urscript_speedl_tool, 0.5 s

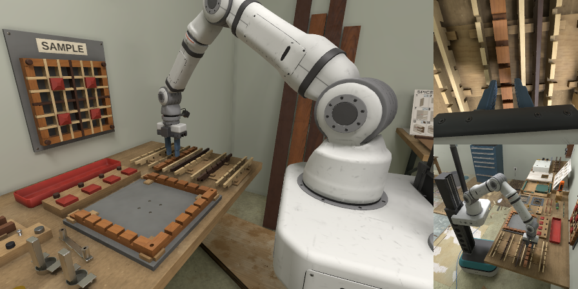R -172 316 850, 0 100 1, 88 0 -47, 30. Base. Camera 361, 0 31 95, 100 -1 0

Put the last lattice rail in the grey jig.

speedl(in_tool([0.049, -0.001, 0.046, 0.00, -0.01, 0.00]), a=5)
rq_move(184)
set_base([0.000, 0.000, 0.000])
